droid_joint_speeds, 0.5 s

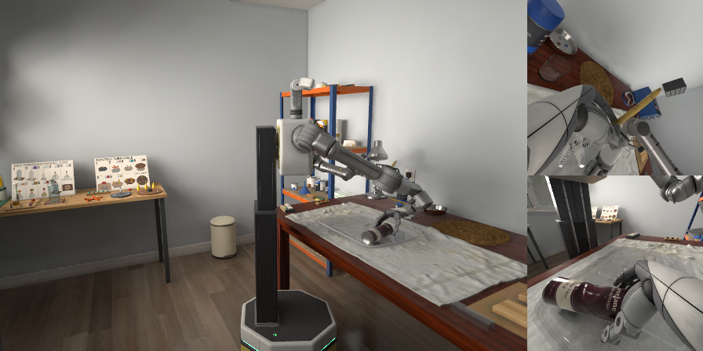R joints 57 28 -71 66 113 -97 -70, 495 -136 55, -49 -30 -81, -58 81 5, 84, tips 11 1 134, 25 101 135, 6 101 135, -11 102 131. L joints 22 55 -52 120 14 -11 145, 569 87 278, 5 -100 0, -92 -5 40, 0, tips 19 -44 121, 19 -64 123, 7 -48 68, -11 -46 60. Torso joints 792. Base. Camera -145 -1745 660, 1 98 -19, 100 -2 -2

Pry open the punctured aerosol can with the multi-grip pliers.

[0.00, 0.00, 0.00, 0.00, 0.00, 0.00, 0.00, 0.29, 0.002, 0.011, 0.000, 0.000, -0.010, 0.000, 0.000, -0.011, 0.000, 0.000, -0.011, 0.000, 0.00, 0.00, 0.00, 0.00, 0.00, 0.00, 0.00, 1.00, 0.000, 0.000, 0.000, 0.000, 0.000, 0.000, 0.000, 0.000, 0.000, 0.000, 0.000, 0.000, 0.000, 0.000, 0.000, 0.000]
